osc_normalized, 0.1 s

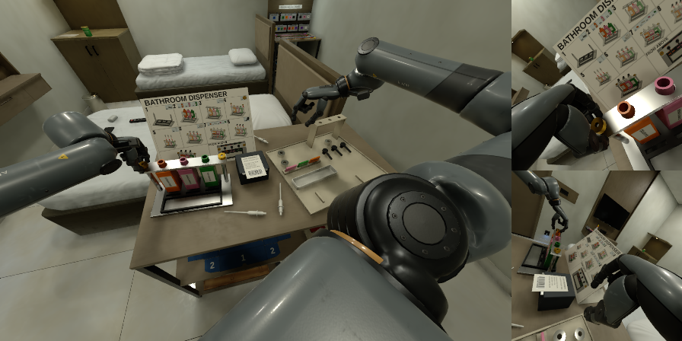R 432 -501 243, 16 30 -94, 82 48 29, 19, tips 17 22 124, 26 72 125, 6 44 75, -13 40 67. L 651 6 160, -1 1 -100, -91 41 1, 31, tips 17 -23 123, 26 -70 125, 6 -71 125, -13 -40 66. Base. Head -38 48. Camera 112 -48 564, 53 -41 -74, -62 -79 0

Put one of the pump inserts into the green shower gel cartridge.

[0.000, 0.000, 0.000, 0.000, 0.000, 0.000, 0.60, 0.000, 0.000, 0.000, 0.000, 0.000, 0.000, 0.000, 0.000, 0.000, 0.000, 0.000, 0.000, 0.001, -0.004, 0.003, -0.003, 0.003, 0.313, 0.36, 0.000, 0.000, 0.000, 0.000, 0.000, 0.000, 0.000, 0.000, 0.000, 0.000, 0.000, 0.000, 0.000, 0.000, 0.000, 0.000, 0.000]
